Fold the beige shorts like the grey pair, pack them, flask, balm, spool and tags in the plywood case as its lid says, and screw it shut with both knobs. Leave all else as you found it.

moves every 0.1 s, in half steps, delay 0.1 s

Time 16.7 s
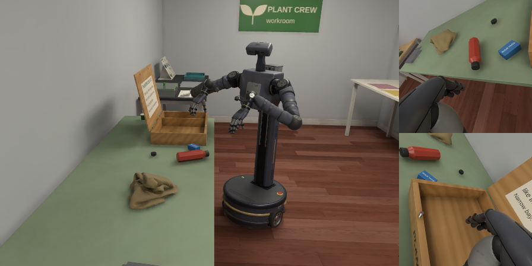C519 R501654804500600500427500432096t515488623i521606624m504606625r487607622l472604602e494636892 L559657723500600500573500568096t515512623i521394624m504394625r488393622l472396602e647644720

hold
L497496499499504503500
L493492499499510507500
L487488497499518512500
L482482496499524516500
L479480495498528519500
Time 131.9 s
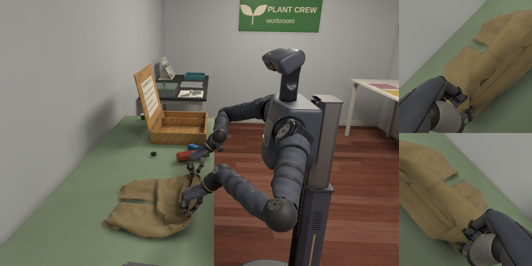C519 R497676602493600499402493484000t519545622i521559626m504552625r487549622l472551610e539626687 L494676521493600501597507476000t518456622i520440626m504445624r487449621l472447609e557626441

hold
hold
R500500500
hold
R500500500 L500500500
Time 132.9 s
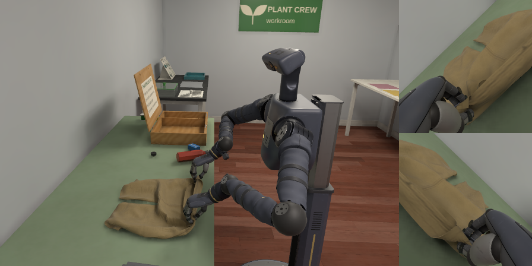C519 R498684602477597496404477484000t519545622i521559626m504552625r487549622l472551610e544632688 L495684521478597505594523476000t518456622i520440626m504445624r487449621l472447609e563628440

R499530503495500530500 L501530497508500529500
R501522502496500522500e518518500 L502522499505500522500
hold
L498500501501500502500
hold
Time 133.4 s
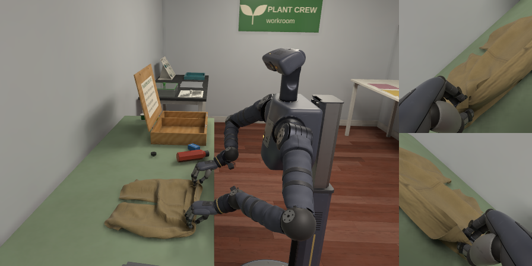C519 R498688602463593494409462485000t519545622i522559626m504552625r487549622l472551610e548636688 L494688521464593509590538477000t518456622i520440626m504445624r487449621l472447609e568631440

R500500500
Rt499516493i499484494m500496498r500501500l500502500 Lt499485493i500516494m501504498r500499500l500499500
Rt498501498i499495497m500506499r500508500l499506501 Lt498499499i501506497m500495500r500491501l500492501
Rt496483502i499509499m500516501r500519501l499518501 Lt497517502i501492499m500486501r500486501l499482501
Rt496475502i499515499m500521501r500522501l500521500 Lt496524502i500487499m500486500r500482500l500479500
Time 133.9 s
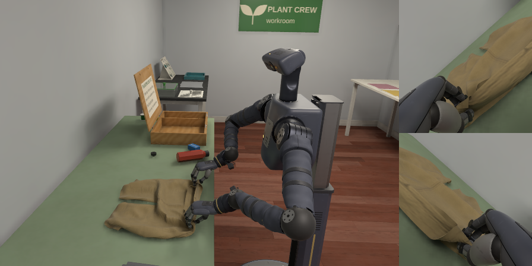C519 R498688602463593494409462485001t518543622i521560625m504557624r487557622l471557610e548636688 L494688521464593509590537477005t518459622i521439625m504439625r487441622l472439610e568631440

Rt496473502i500516500m500518501r501515499 Lt497525502i500485500m500486501r501488499l501485499
Rt499485501i500509500m500509500r500509499 Lt499514501i500491500r501490499l501492499
Rt500495500l501505499 Lt500504500i500497500
Lm500499500
Rt500501500i500499500 Li500501500
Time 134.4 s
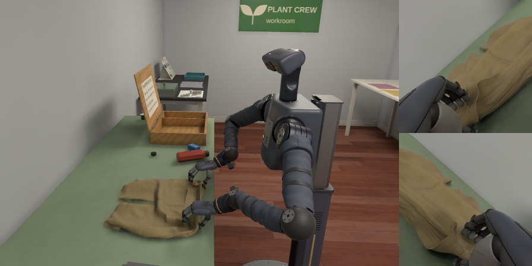C519 R498688602463593494409462485041t515519624i521575625m504574625r487574622l472575609e548636688 L494688521464593509590537477041t515481624i521425625m504426625r488426621l472424609e568631440

Rt500501500
hold
hold
hold
hold
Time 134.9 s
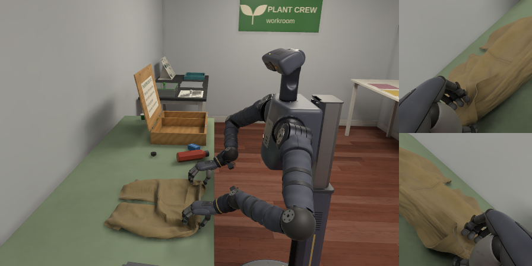C519 R498688602463593494409462485040t515519624i521574625m504574625r487574622l473576609e548636688 L494688521464593509590537477040t515481624i521426625m504426625r488426621l472424609e568631440

R494478505501498493500t500498500i500502500m500502500r500503500l500503500 L495480494499502494500t500502501i500498500m500498500r500497500l500498500
R487456513504496485500t500496500i500505500m500504500r500505500l500505500 L487458487495504487500t500504501i500495500m500495500r500495500l500495500
R480440519504496478500t500494500i500506500m500506500r500506500l500506500 L478440484494504479500t500506500i500494500m500494500r500494500l500494500
R476432519505494475500t500497500i500503500m500503500r500503500l500503500 L474432484494506474500t500503500i500496500m500497500r500497500l500497500
R470424520504492478500t500496500i500504500m500504500r500504500l500504500 L470422484493508477500t500504500i500496500m500496500r500496500l500496500
